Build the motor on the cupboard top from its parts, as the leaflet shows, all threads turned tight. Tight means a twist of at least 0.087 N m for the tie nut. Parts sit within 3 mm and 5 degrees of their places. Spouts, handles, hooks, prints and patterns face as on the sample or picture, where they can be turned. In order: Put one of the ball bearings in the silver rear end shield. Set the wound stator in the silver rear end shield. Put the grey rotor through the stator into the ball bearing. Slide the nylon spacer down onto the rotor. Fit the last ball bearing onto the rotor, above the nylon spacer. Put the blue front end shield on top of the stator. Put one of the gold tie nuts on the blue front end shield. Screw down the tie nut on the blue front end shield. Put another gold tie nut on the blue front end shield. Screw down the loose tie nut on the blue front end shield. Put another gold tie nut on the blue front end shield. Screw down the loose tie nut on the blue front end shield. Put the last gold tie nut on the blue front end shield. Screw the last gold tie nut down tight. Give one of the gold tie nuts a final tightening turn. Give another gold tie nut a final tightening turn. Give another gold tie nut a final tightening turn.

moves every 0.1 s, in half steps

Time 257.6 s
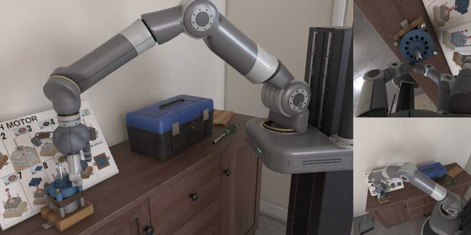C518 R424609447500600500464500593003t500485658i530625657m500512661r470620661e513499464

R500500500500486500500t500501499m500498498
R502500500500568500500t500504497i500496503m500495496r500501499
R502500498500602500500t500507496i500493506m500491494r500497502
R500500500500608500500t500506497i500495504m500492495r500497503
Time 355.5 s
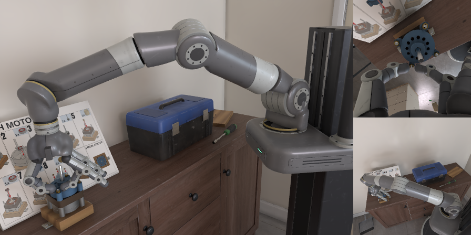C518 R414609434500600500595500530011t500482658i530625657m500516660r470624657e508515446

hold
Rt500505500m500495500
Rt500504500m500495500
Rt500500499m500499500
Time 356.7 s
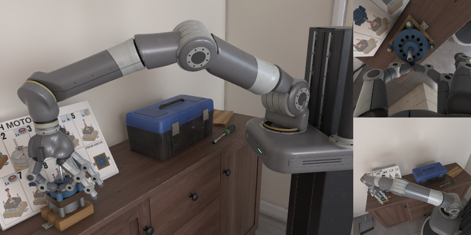C518 R414609434500600500600500493003t500485659i530608670m500512661r470608669e509516443

R500500500500520500500i500492505r500492505
Ri500492505r500492505
Rr500491504
hold
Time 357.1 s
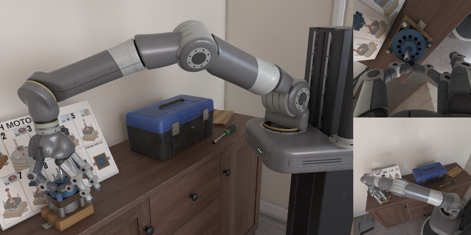C518 R414609434500600500599500488003t500485659i530600675m500512661r470598675e509516443

Rt500510494i500500499m500483490r500499500
Rt500499500i500503498m500499500r500505498
Rt500498500m500501500
Rt500497500i500502499m500503500
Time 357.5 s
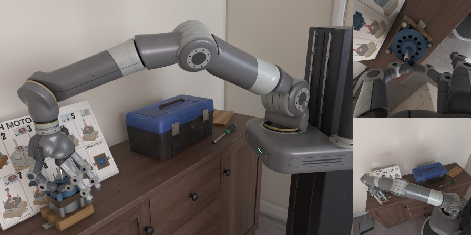C518 R414609434500600500599500488004t500484659i530602673m500512661r470601673e509516443

Rt500496500m500505500
Ri500508496r500508495
Rt500498499i500515491m500502499r500515491
Rt500500499i500514490r500516489
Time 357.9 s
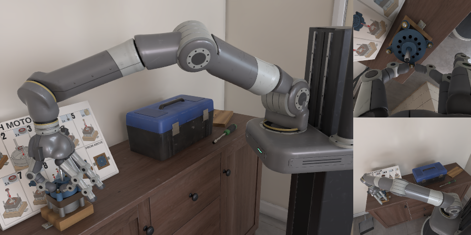C518 R414609434500600500599500488012t500481659i530613667m500516660r470612667e509516443

Ri500507494r500514490
Ri500505496r500509493
Ri500507495r500506495
Ri500506495
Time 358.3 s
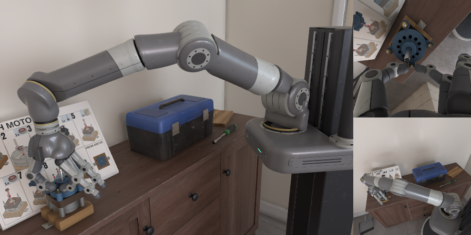C518 R414609434500600500599500488011t500481658i530618663m500516660r470623658e509516443

Ri500505496
R500500500500478500500i500506494r500502498
R500500500500436500500r500503497
R500498502500408500500i500503497
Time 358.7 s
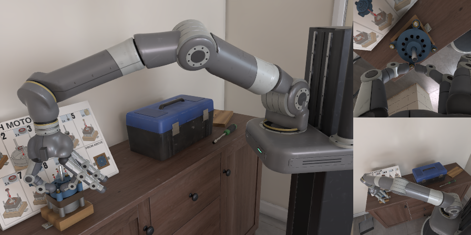C518 R414610434500600500598500521011t500481658i530620661m500516660r470622659e509515444

R500498502500400500500i500503497
R500500500500398500500i500503497
R498500500500398500500i500503497r500504496
R498500500500422500500i500503497
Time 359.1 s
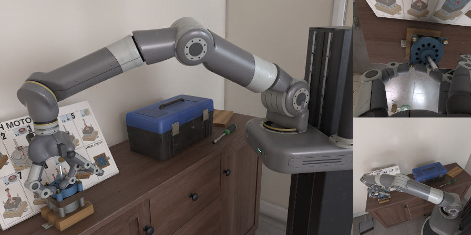C518 R414609434500600501556499583011t500481658i530619662m500516660r470622659e508513449

R500498500500464500500i500503497
Ri500503497
Ri500503497
Rt500505500i500508493m500495500r500502498
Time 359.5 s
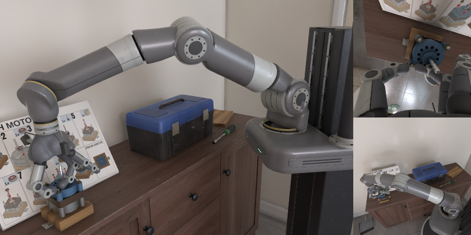C518 R414609434500600501548499587011t500482658i530616664m500516660r470622659e507513450

hold
Rt500505500m500495500
Rt500504500m500495500r500503497
Rt500502498i500503497m500495497
Rt500509493i500499501m500484489r500500499
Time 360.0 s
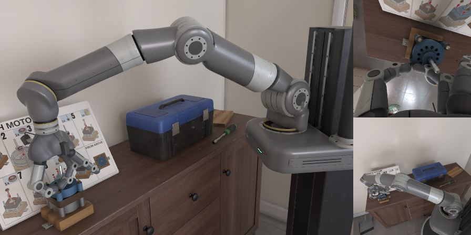C518 R414609434500600501549499587003t500485659i530622659m500512661r470621661e507513450

Rt500516488i500496504m500474480r500497503
Rt500518487i500493506m500472478r500494505
R500500500500510500500t500519487i500491507m500470478r500494505
R500500500500530500500i500492506r500493505
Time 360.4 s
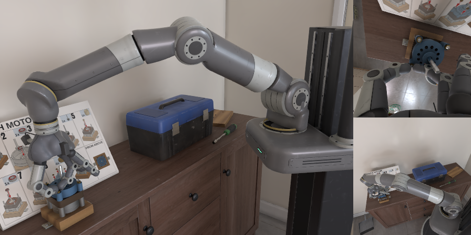C518 R414609434500600501551499586003t500485658i530615665m500512661r470615666e507513450

R500500500500542500500i500494504
R500502500500544500500r500496503
R500502500500534500500i500496502r500495503
R500502500500516500500i500495503r500497502
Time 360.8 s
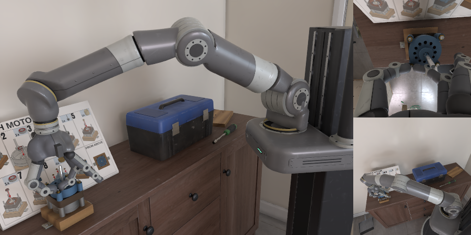C518 R414609434500600500574500567003t500485659i530608670m500512661r470608670e508514448

Ri500494504
Ri500494503r500498501
hold
Rt500510494i500501500m500483490r500499500
